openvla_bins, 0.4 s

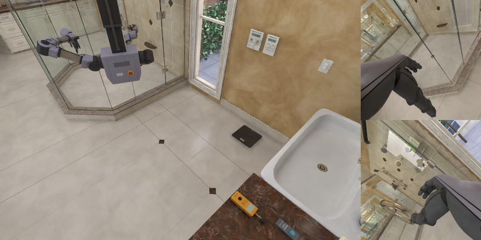R -558 -1049 2152, -72 -48 50, 69 -51 51, 50, tips 15 15 124, 23 79 125, 5 80 125, -14 80 122, -35 80 109. L -1002 -686 1876, 1 72 70, 26 67 -69, 96, tips 15 12 123, 26 -105 124, 5 -106 125, -16 -106 122, -40 -102 103. Base. Camera 2004, -1 -71 -70

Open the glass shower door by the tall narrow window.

85 99 155 128 131 131 96 128 130 128 128 124 128 128 124 128 128 124 128 129 124 128 128 128 128 128 128 128 255 128 128 128 128 128 128 128 128 128 128 128 128 128 128 128 128 128 128
